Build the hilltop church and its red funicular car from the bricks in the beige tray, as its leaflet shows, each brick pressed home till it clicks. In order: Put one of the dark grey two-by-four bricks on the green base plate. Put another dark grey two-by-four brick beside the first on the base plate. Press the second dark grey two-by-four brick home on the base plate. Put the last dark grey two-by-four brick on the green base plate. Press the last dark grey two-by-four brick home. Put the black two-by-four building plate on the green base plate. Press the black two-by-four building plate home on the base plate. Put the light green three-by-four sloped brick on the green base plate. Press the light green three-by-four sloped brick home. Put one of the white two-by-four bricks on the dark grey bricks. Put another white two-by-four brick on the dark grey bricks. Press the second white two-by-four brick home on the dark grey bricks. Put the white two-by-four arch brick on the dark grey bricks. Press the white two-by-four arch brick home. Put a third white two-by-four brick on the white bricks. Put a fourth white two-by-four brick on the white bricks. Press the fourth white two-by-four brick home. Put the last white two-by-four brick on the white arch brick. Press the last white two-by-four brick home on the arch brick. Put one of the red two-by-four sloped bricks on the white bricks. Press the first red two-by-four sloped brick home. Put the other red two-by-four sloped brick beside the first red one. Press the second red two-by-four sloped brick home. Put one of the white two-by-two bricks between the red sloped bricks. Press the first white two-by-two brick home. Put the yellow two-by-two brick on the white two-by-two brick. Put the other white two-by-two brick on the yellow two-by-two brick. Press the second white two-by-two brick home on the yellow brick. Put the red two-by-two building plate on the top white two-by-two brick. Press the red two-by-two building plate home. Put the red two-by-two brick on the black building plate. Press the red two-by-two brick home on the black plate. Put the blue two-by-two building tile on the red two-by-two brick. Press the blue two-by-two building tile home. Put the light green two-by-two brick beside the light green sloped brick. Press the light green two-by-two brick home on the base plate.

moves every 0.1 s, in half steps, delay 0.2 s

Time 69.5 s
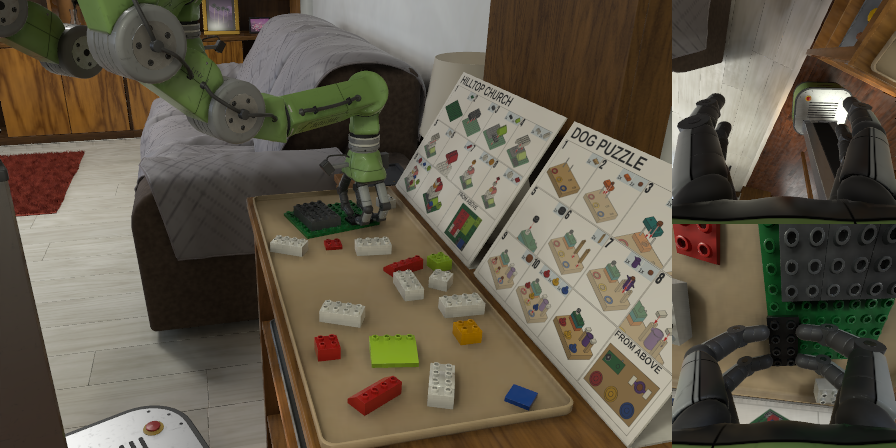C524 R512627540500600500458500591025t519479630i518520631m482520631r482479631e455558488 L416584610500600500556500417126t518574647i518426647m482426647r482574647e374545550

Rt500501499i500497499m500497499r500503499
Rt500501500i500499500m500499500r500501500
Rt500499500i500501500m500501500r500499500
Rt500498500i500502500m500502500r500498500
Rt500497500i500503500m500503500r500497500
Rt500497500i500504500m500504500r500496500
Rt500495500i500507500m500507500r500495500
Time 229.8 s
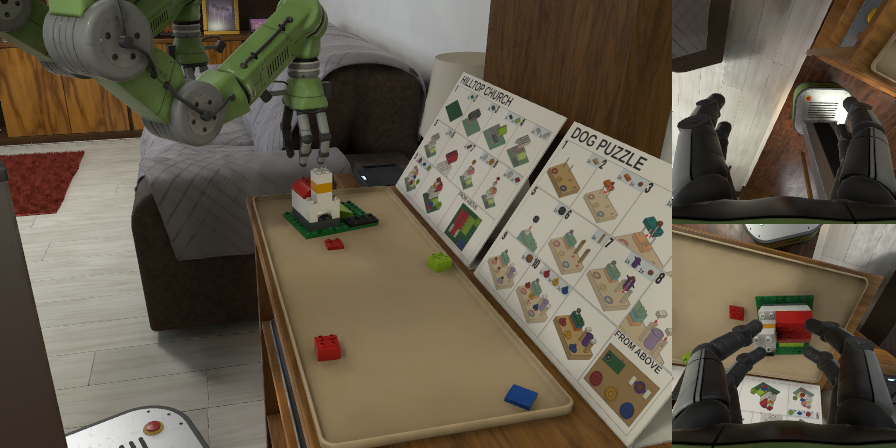C524 R484592539500600500457500591045t519469646i518531647m482531646r482469646e440557482 L416584611500600500556500417126t518574647i518426647m482426647r482574647e374545550

Rt500498501i500502501m500502501r500498501
Rt500487503i500513503m500512503r500487503
Rt500476504i500528503m500527503r500472503
Rt500466500i500536499m500536499r500468500
Rt500473498i500530497m500530497r500471497
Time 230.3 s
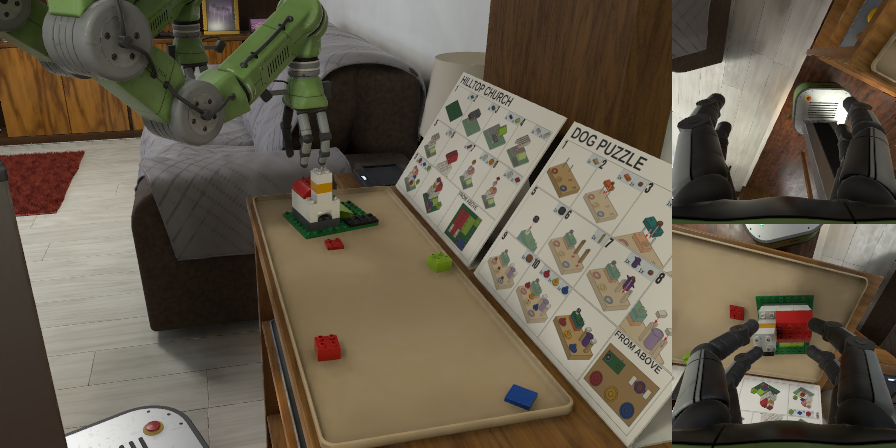C524 R484592539500600500458500591073t519456650i518544650m482544650r482455650e440557482 L416584611500600500556500417126t518574647i518426647m482426647r482574647e374545550

Rt500484497i500517496
Rt500491498r500491498
hold
hold
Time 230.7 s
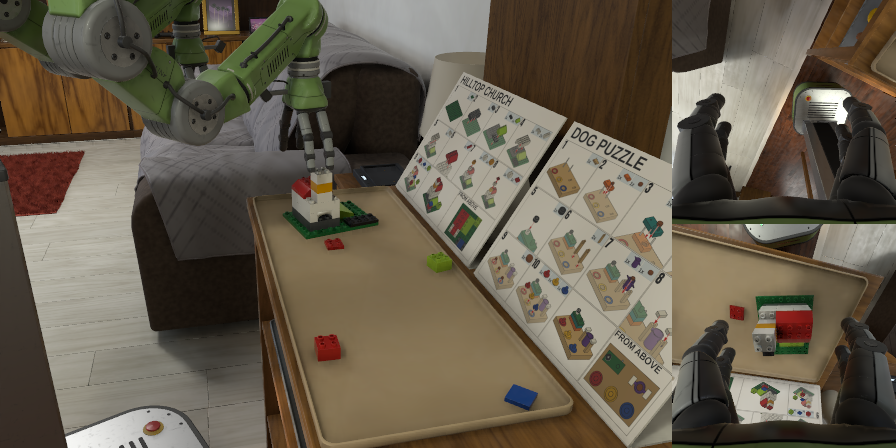C524 R484592539500600500458500591126t519427647i518573647m482573647r482427647e440557482 L416584611500600500556500417126t518574647i518426647m482426647r482574647e374545550

R498500498500498500500t500512500i500495500m500495500r500505500
R500500496500492500500t500513500i500489500m500489500r500511500
R502500492500486500500t500511499i500488500m500489499r500511499
R504498488500480500500t500507499i500489499m500490499r500510499
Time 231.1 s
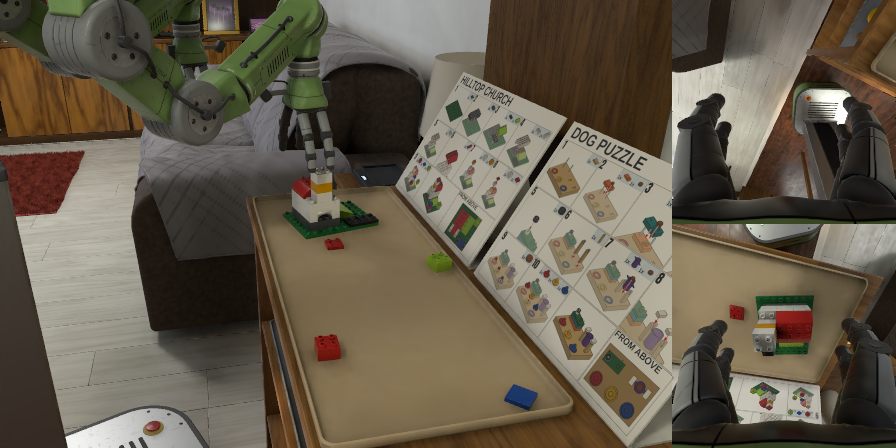C524 R484592539500600500455500589116t519435647i518568647m482568647r482432647e440557481 L416584611500600500556500417126t518574647i518426647m482426647r482574647e374545550

R506498486500470500500t500506500i500489500m500489500r500511500
R508500484500462500500t500505500i500488500m500488500r500512500
R508498482500458500500t500505500i500487500m500488500r500512500
R508498480500456500500t500506500i500488496m500488497r500512497
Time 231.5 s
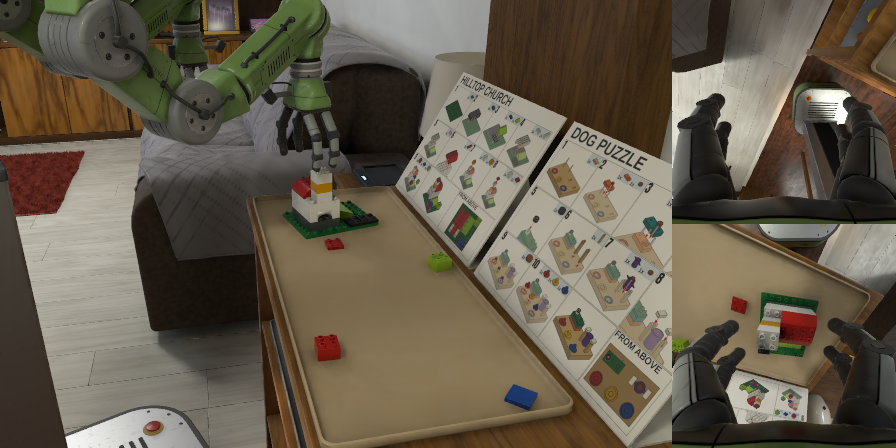C524 R485592536500600500437500577093t519444647i518553647m482553647r482446647e440556480 L416584611500600500556500417126t518574647i518426647m482426647r482574647e374545550

R510500480500456500500t500507500i500488491m500488492r500512492
R510500480500454500500t500508500i500487485m500487486r500513486
R510498480500454500500t500509496i500489488m500489487r500512487
R508500480500454500500t500509492i500490493m500490492r500510492
